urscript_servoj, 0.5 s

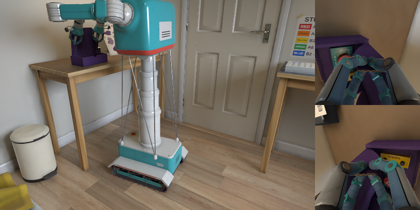R joints 76 35 -62 105 -126 102 139, 509 -117 964, 46 -14 -88, -38 86 -34, 4, tips 0 -11 124, 13 0 122, 0 7 123, -10 0 122. L joints 85 38 -72 98 -117 80 118, 546 78 964, 47 -6 -88, 70 64 33, 2, tips 0 8 123, 9 0 123, 0 -8 123, -9 0 122. Torso joints 425. Base. Camera -653 1260 1133, 39 -84 -38, -91 -42 0
servoj([1.3257, 0.6174, -1.0768, 1.8380, -2.1999, 1.7853, 2.4293]) # right
rq_move(247) # right
set_thumb([0.000, -0.011, 0.124]) # right
set_index([0.013, 0.000, 0.122]) # right
set_middle([0.000, 0.007, 0.123]) # right
set_ring([-0.010, 0.000, 0.122]) # right
servoj([1.4778, 0.6634, -1.2605, 1.7057, -2.0439, 1.3901, 2.0550]) # left
rq_move(250) # left
set_thumb([0.000, 0.008, 0.123]) # left
set_index([0.009, 0.000, 0.123]) # left
set_middle([0.000, -0.008, 0.123]) # left
set_ring([-0.009, 0.000, 0.122]) # left
set_torso([0.425])
set_base([0.000, 0.000, 0.0000])

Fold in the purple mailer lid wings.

servoj([1.2713, 0.5636, -1.3360, 2.0847, -2.6557, 1.8926, 2.7074]) # right
rq_move(255) # right
set_thumb([0.000, 0.001, 0.118]) # right
set_index([0.002, -0.001, 0.118]) # right
set_middle([0.000, -0.005, 0.115]) # right
set_ring([0.002, 0.000, 0.116]) # right
servoj([1.3143, 0.7294, -1.3885, 2.0753, -2.6547, 1.3996, 2.4350]) # left
rq_move(255) # left
set_thumb([0.000, -0.002, 0.117]) # left
set_index([-0.004, 0.001, 0.116]) # left
set_middle([0.000, 0.004, 0.116]) # left
set_ring([0.002, 0.000, 0.116]) # left
set_base([0.000, 0.000, -0.0001])
